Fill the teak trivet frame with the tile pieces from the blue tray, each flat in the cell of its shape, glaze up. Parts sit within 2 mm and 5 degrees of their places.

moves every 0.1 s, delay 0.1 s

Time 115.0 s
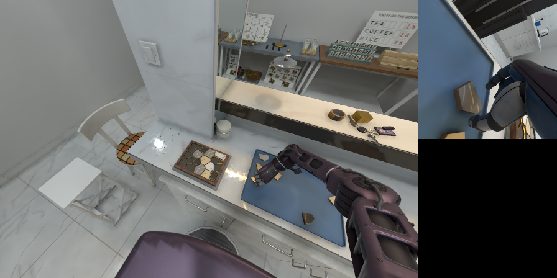C552 R556666317471593524432498426031t513509605i513569605m505537562r492534555l482533550e583586272

R499489499
R499499500
R499509500499500500500
R498513499
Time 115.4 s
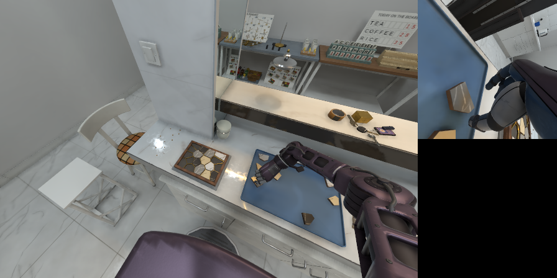C552 R556661317472593525432499426031t513509605i513569605m505537562r492534555l482533550e585584271

R498509499
R499505499
hold
hold
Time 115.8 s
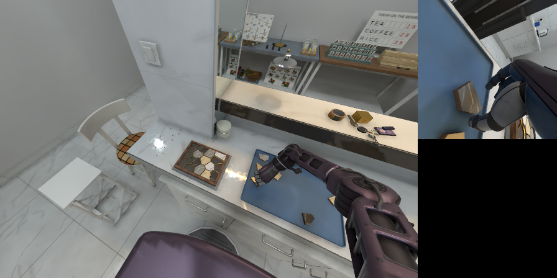C552 R556665317471593524432498426031t513509605i513569605m505537562r492534555l482533550e583587272

hold
R498494500
R498489500
R499486500
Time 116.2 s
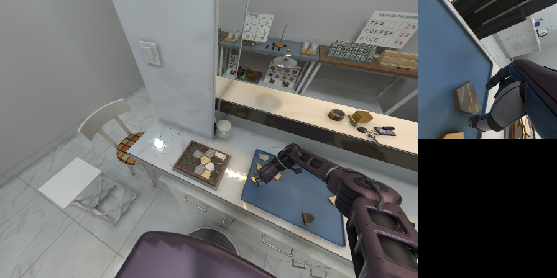C552 R556664317471593524432498426031t513509605i513569605m505537562r492534555l482533550e583587272

R500489499
R499499500
R499509500500499500500
R498512500
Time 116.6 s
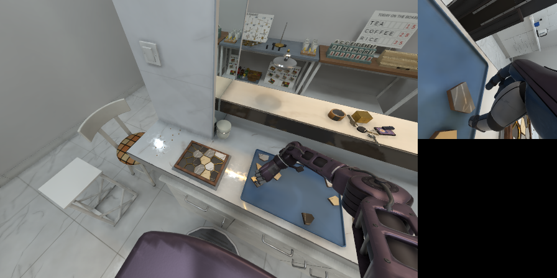C552 R556662317471593524432498426031t513509605i513569605m505537562r492534555l482533550e585584272

R498509500
R499506499
R499502499
hold
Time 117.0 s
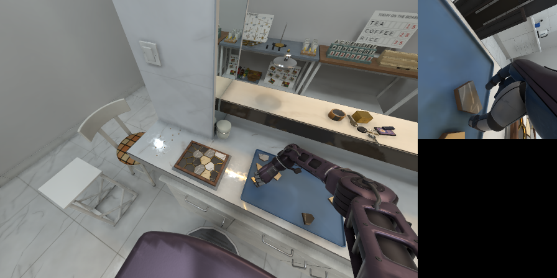C552 R556666317471593523433498426031t513509605i513569605m505537562r492534555l482533550e582587272

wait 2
R499505500
R499510499
R499511499500501501500
R499510499t500506500i500495500
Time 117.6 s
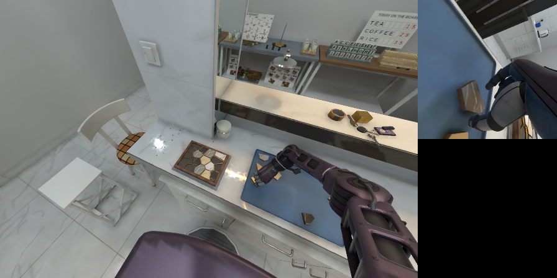C552 R556668317471593524433498426031t513509605i513569605m505537562r492534555l482533550e581589273

R499507499501500500500
Ri500495500
R499501500t500505500i500495500
Rt500504500i500495500
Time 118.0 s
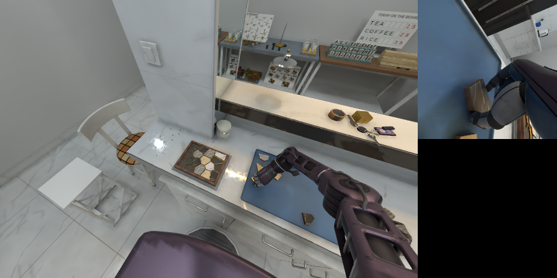C552 R556671317470592524433498426024t513514605i513565605m505537562r492534555l482533550e579591273

Rt500504500i500498500
Rt500501500
Rt500506499i501494499m500500499r500500499l501500499
Rt500508498i501492498m500500497r500500497l501500498
Rt500509498i501491498
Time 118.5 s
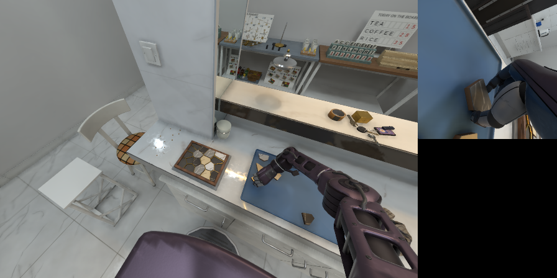C552 R556671317471592525433498426020t513516605i513562605m505537562r492534555l482533550e579591273

R499499499m500500497l501500498
R499494499m500500497r500500498l500500498
R498488500t501508499i500493499r500500498
R492479504500502500500m500500497r500500498l500500498
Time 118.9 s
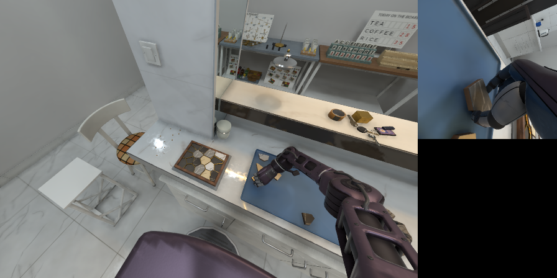C552 R556669317471592524433498426019t512517604i513561605m505537558r492534552l483533547e579591273

R484472510500505500500
R474474517500508500500m500500497r500501498l500501498
R466481522500510500500
R456490525500513500500
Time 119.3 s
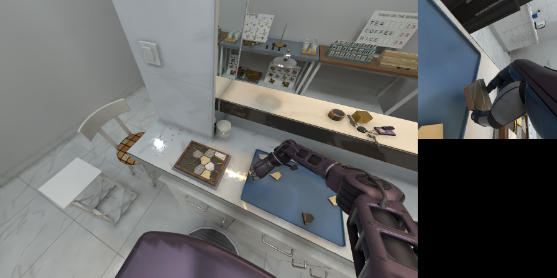C552 R549660323473593527427498432019t513517604i512561605m505537555r492534550l482533545e583585273

R448496527500515500500
R443498525500516500500m500501500r499501499l500501499
R442499523500516501500
R441500519500516501500
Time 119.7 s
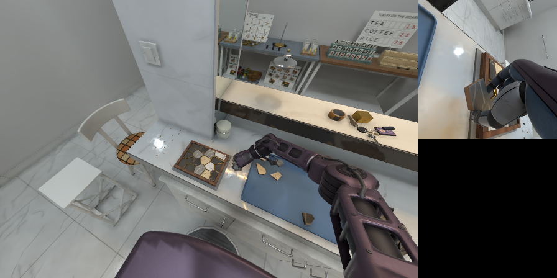C552 R528658333479593531414498449019t513517604i512561605m505537554r492535549l482534544e575585279

R440500517501516500500
R438499514501516500500
R438499511501516500500
R438500507501516500500
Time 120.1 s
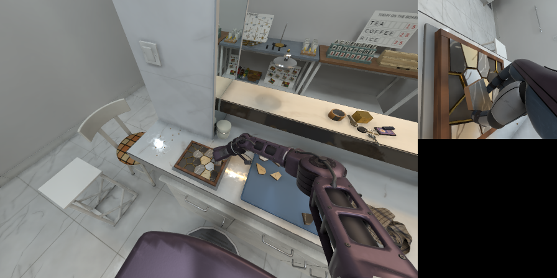C552 R507658340486593534406498467020t513517604i512561605m505538554r491535548l482535544e564585285

R437500505501516500500e461499512
R437501502501516500500e458504508
R438503500500516500500e454505505
R446506498501514500500e456505503
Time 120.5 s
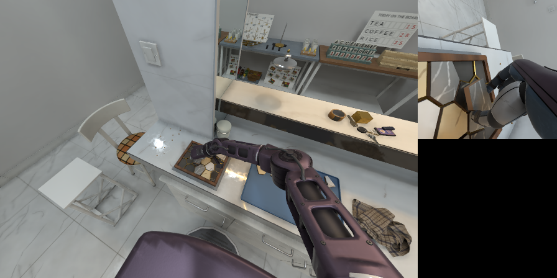C552 R479659342495593537400498491020t513517604i512561605m505538554r491535548l482535544e548585290

R456508497501511500500e461506499
R470507497501507500500e471507497
R481506498500505500500e480506497
R491503499e490503498
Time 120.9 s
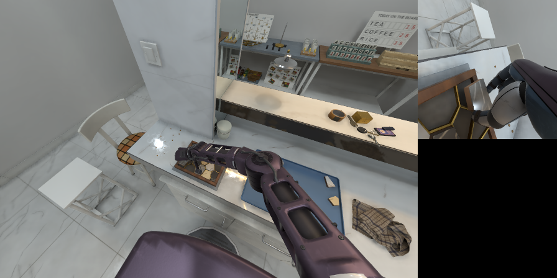C552 R465662342500593537400498505020t513517604i512561605m505538554r491535548l482535544e533588290

hold
R500500500501500500500
Rt499508499
hold
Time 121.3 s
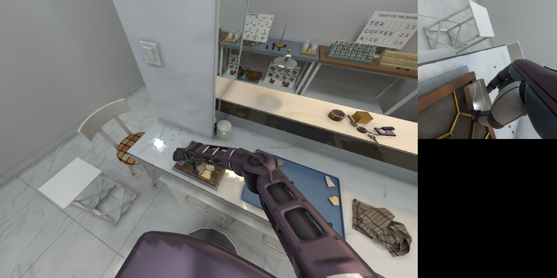C552 R462663342501593538400498507020t513517604i512561605m505538554r491535548l482535544e530589290

R501501499500499500500
R502503499500498500500
R502506499500498500500
R501507500e498512494
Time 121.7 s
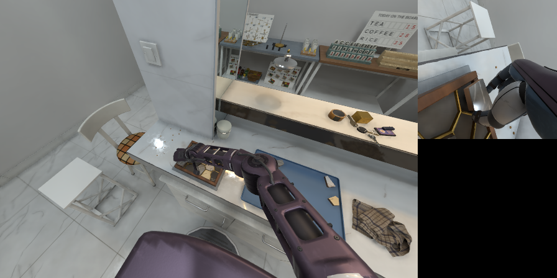C552 R463664342500593538400498505020t512517605i512561605m505538554r491535548l482535544e530589289

R500506500e498512494
R500504499e499509495
R500502499t501504500i501496500
Rt501500500i500500501
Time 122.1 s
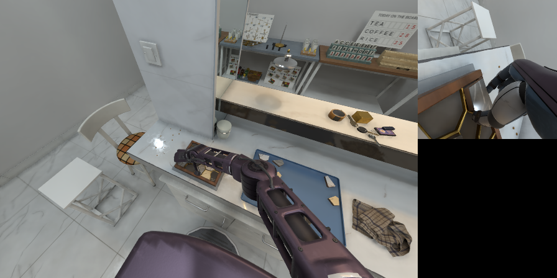C552 R463666342500593538400498505020t512517605i512561605m505538554r491535548l482535544e530594287

Rt500498500i500502500
Rt500496500i500504500
R499501500t499496500i500505500
Ri500505500
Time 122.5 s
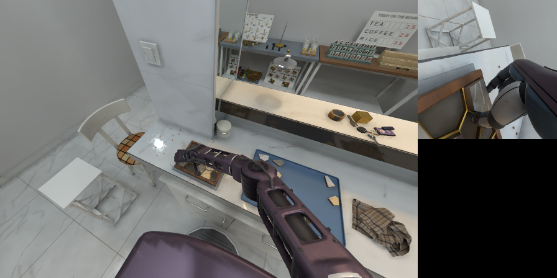C552 R463666342500593538400498505023t512514605i512563605m505538554r491535548l482535544e529594287

Ri500505500
hold
Ri500503500
hold
Ri501502500
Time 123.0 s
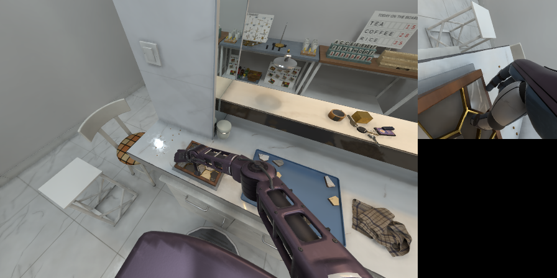C552 R463666342500593538400498505028t511512605i512568605m505538554r491535548l482535544e529594287

Ri501502500
R499498500
R499492499
R504479498499501500500t500499500i500499500m500500502r500500501l500500501e518491506
R513463495498504500500t501499499i500498500m500499504r500498503l500500502e536489507
R524457492498508500500m500500505l500499503e547495501
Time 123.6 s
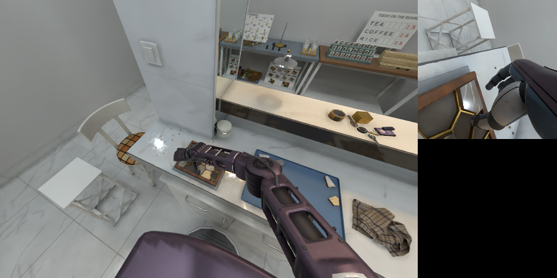C552 R464660341500593537400498506029t511512605i512569605m505538555r491535549l482535544e533592288

R533463489497511500500t501500500m500500505r501498503e549507491
R543476486495514501500m500500504r501499503l501498503e548521479
R552488483494517501500m500499503r500500502l501499503e545533467
R558496482493519501500r500500502e540539457
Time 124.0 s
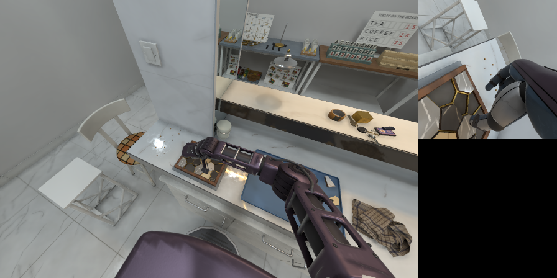C552 R476647337504594533402498519029t512511604i512567605m505537560r492533552l482533547e552594285

R560500481493520501500e536532456
R560502480493520502500r500500501l500500501e532528454
R559501480494519503500r500501501l500500501e524529450
R559502480493519503500e520524451
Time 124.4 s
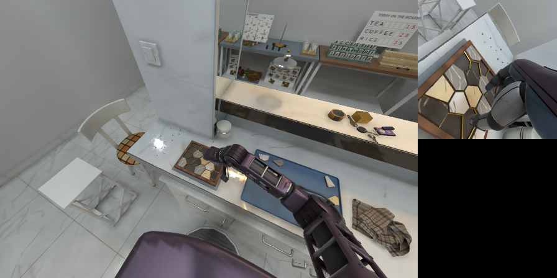C552 R503646329509597521413498549028t512511605i512567605m505536562r492533554l482533549e567607267

R560502480493520503500
R559502480494519503500r500500501e524506458
R560502480494519503500e523504458
R560501480495520504500
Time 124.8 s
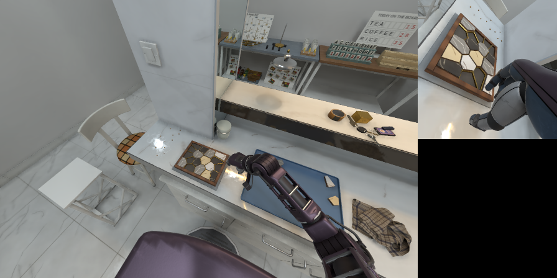C552 R528647320508599510429499571028t512511605i512567605m505536562r492534555l482533550e577614249

R559501480495520505500e521496460
R554501482496518505500e514497464
R545501485496515504500e508499471
R533500489497511502500e505499479
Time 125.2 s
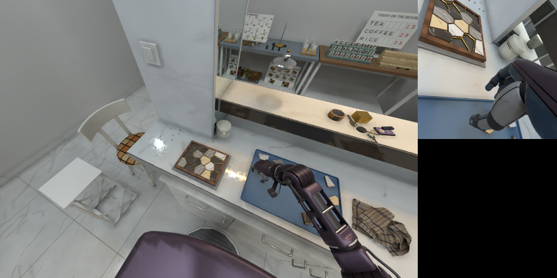C552 R551647313502600502451499587028t512511605i512567605m505536562r492534556l482533550e585613232

R521500493498507501500e503499487
R511500497499504501500
R504500499
hold
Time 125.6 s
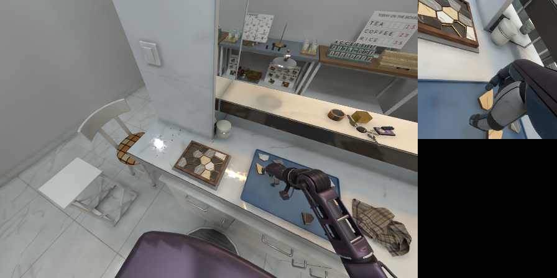C552 R560647310500600500459500591028t512511605i512567605m505536562r492534556l482533550e586613226

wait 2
R499495500e500496499
R499487500e500488499
R499479500e500480499
R499474500e501476500
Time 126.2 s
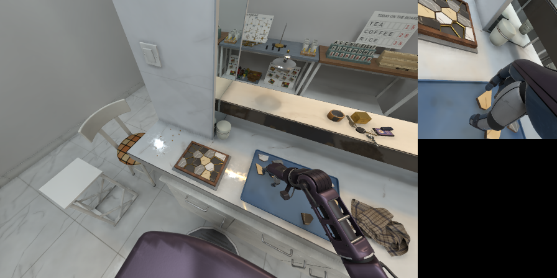C552 R560646310500600500459500591028t512511605i512567605m505536562r492534556l482533550e586613226

R499472500e501476500
R499475500e501477500
R499477500e501478500
R499480500e500479500
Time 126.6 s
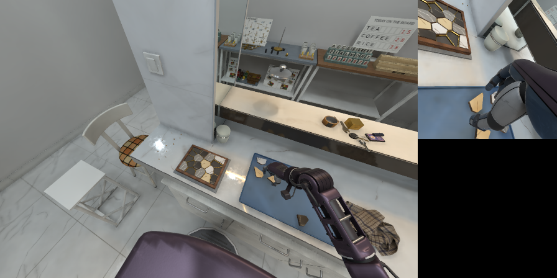C552 R560645310500600500459500591028t512511605i512567605m505536562r492534556l482533550e587613226

R499483500e499480499
R498491500e499485498
hold
hold
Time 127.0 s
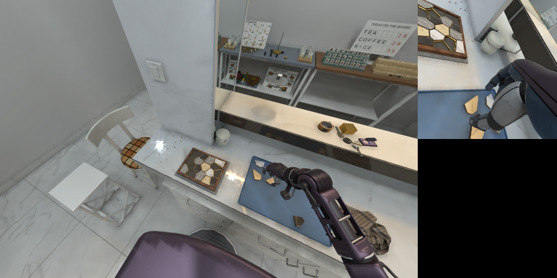C552 R560647310500600500459500591028t512511605i512567605m505536562r492534556l482533550e586613226

hold
hold
hold
B500500504
B500500512
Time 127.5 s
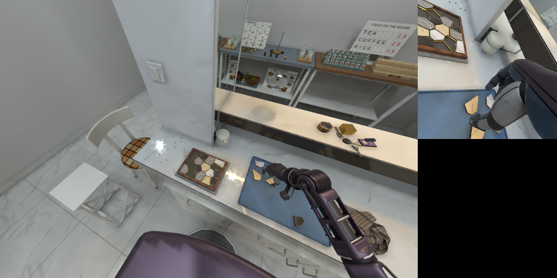C552 R560647310500600500459500591028t512511605i512567605m505536562r492534556l482533550e586613226

R499499501 B499499523
B499499533
B499499543
B499498553
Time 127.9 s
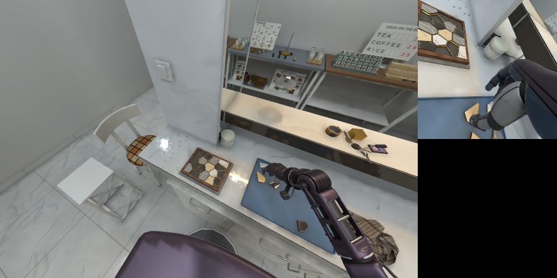C552 R560647310500600500459500591028t512511605i512567605m505536562r492534556l482533550e586613226

B499498561
B499498569
B499498573
B498497578
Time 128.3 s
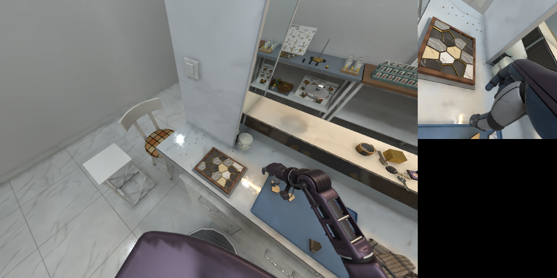C552 R560647310500600500459500591028t512511605i512567605m505536562r492534556l482533550e586613226

B498497581
B498497582
B499498580
B499498579
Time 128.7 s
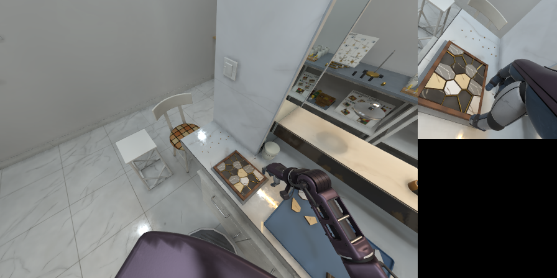C552 R560647310500600500459500591028t512511605i512567605m505536562r492534556l482533550e586613229

B499498575
B498497569
B498498564
B499498556
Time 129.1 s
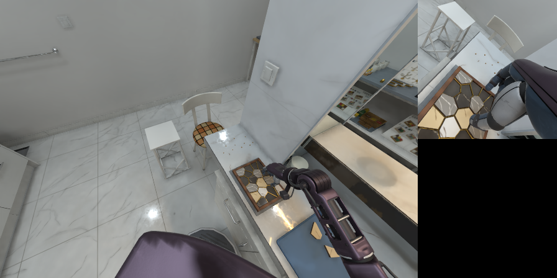C552 R560647310500600500459500591028t512511605i512567605m505536562r492534556l482533550e586613226

B499499546
B499499536
B500499526
B500499515
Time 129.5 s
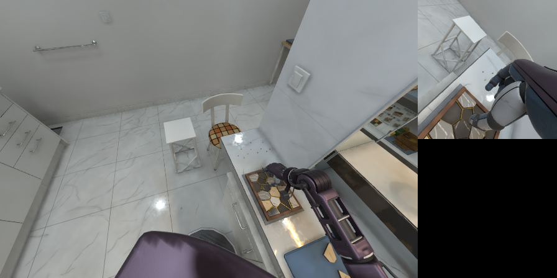C552 R560647310500600500459500591028t512511605i512567605m505536562r492534556l482533550e586613226

hold
hold
hold
hold
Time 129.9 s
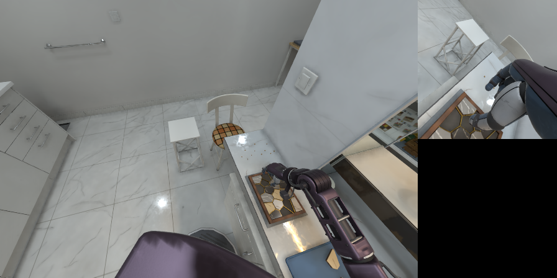C552 R560647310500600500459500591028t512511605i512567605m505536562r492534556l482533550e586613226

hold
R505502494500499500500
R513505486t500495500i500505501
R521508476500498500500e505496472
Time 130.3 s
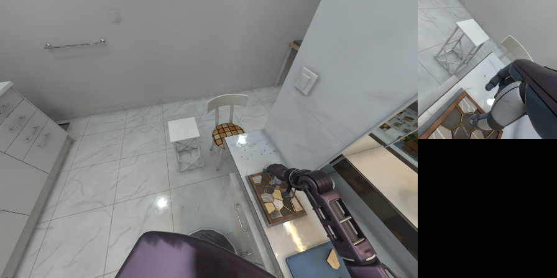C552 R561647308500600500459500591028t512511605i512567605m505536562r492534556l482533550e587612225

R527511468500497500500t500496500i500504500e506493464
R533514459500496500500
R536516452500495500500
R537517448500495500500
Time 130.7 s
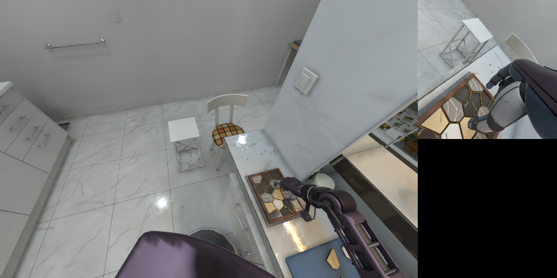C552 R573652294500600500454500589035t512507605i512572605m505536562r492534556l482533550e590609211

R536517447500495500500
R533517446500495500500
R531517445500495500500
R529517443500495500500
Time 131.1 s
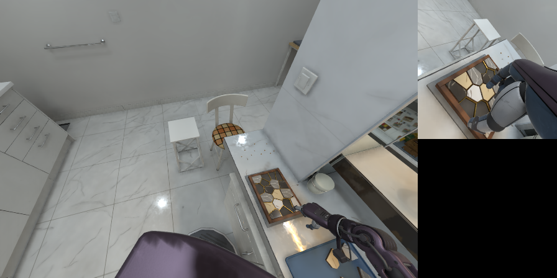C552 R586659275499600501449499586035t512507605i512572605m505536562r492534556l482533550e595595193

R526517442500495500500
R523518440500495500500e489490473
R521518440500495500500e483499474
R517518438499495500500e480503476
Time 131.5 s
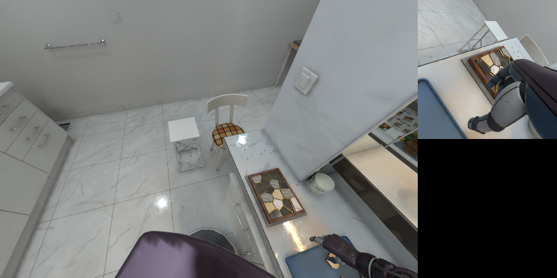C552 R598666251499600502443498582035t512507605i512572605m505536562r492534556l482533550e594585181

R514517438499495500500e480505479
R510518436499495500500
R508518436500495500500
R505517436500495500500
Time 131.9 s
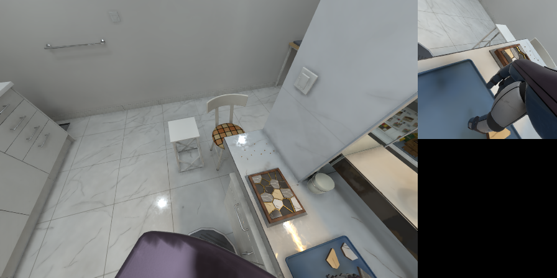C552 R606673221499600502437498578035t512507605i512572605m505536562r492534556l482533550e586587172

R501516436499495500500
R498513435499495501500
R496511437499494501500
R494513446499495501500
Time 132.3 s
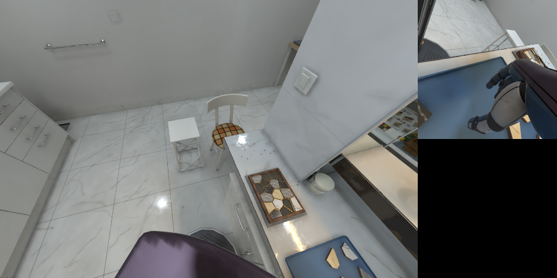C552 R607679198499600502433498574035t512507605i512572605m505536562r492534556l482533550e580589168

R493515458499496500500
R493514472e504513511
R494511483499498501500e506509513
hold
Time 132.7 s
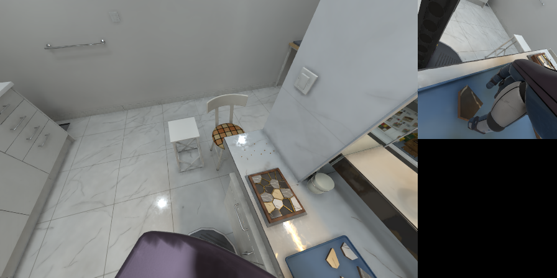C552 R605685178499600502429498570035t512507605i512572605m505536562r492534556l482533550e579594171

R498502499
hold
hold
hold
hold
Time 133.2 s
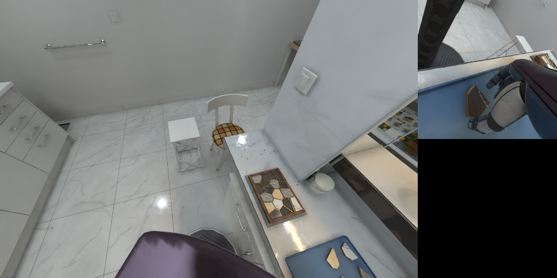C552 R605686177498600502428498570035t512507605i512572605m505536562r492534556l482533550e580595173

hold
R499499503
hold
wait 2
R500504503
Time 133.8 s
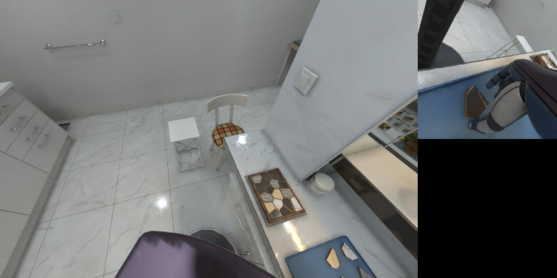C552 R605686177498600502428498570035t512507605i512572605m505536562r492534556l482533550e580595172

R501509505
R501511505
R500509503500499499500t500504500i500495500
R499506501
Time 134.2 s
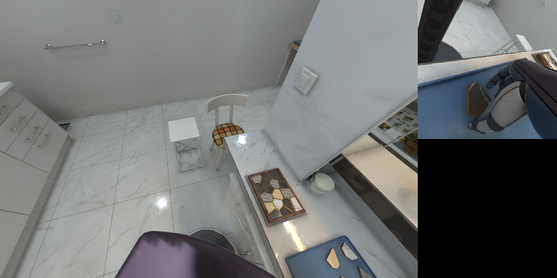C552 R605689178498600502428498570035t512507605i512572605m505536562r492534556l482533550e581599177

R498503501t500504500i500495500
Rt500504500i500495500
Ri500495500
Rt500504500i500495500
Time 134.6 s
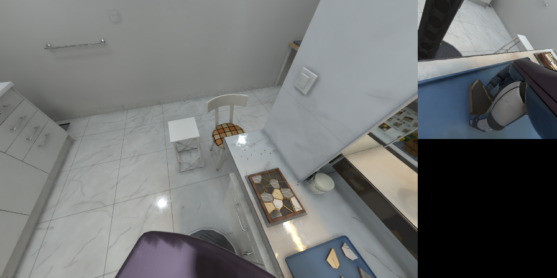C552 R605691178499600502428498569028t512511605i512566605m505536562r492534556l482533550e581601179

Rt500504500i501500500
Rt501503500i501497500
Rt501507499i501492499m500500498r500500498l500500498
Rm500500497
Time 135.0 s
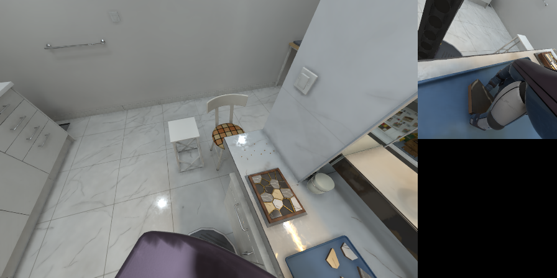C552 R605691178499600502428498569026t512512605i513564605m505536562r492534556l482533550e581601179

R499498502t500508499i500491499r500500497l501500498
R499494501t500509499m500500497l501500498
R500487502m500500497r500500498
R498478509r500500498l500500498e503469475
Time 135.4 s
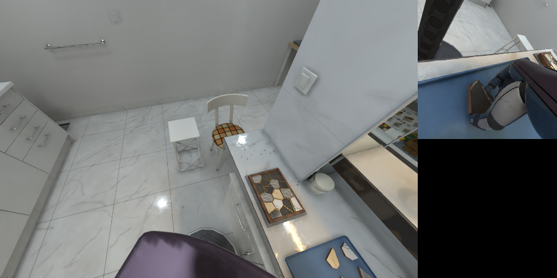C552 R605690178499600502428498569024t512513605i512563605m505536558r492534553l483533547e581600178

R496472520500501500500
R491475532500502501500m500500498r500500498l500500498
R491481542500503500500e503477489
R490489552500504500500
